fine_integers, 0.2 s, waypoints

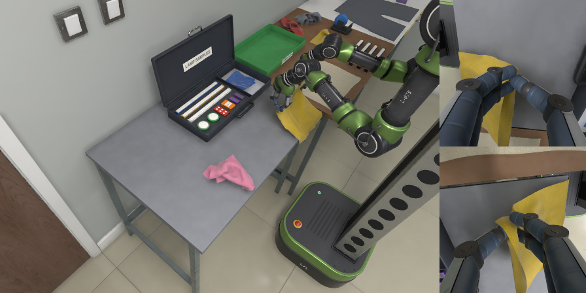R 465 -111 922, -4 0 -100, -100 0 4, 0, tips 0 -6 147, 12 5 148, -12 5 147. L 464 97 922, -4 -1 -100, 100 2 -4, 0, tips 0 6 146, 12 -4 147, -12 -5 148. Base. Camera 115 1000 1761, 37 -52 -77, -77 -63 5
46519,-11064,92193,22041,-21982,-487,0,0,-594,14665,1151,468,14835,-1152,453,14744,46396,9669,92232,-21845,-22258,475,0,0,553,14550,1151,-392,14740,-1151,-452,14760,0,0,0

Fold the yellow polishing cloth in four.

49542,-11024,90724,22068,-22006,-436,18,0,749,14009,1151,-766,14259,-1151,-549,14284,49419,9710,90764,-21861,-22278,428,0,0,-647,13992,1151,645,14296,-1152,629,14275,2,-1,-1
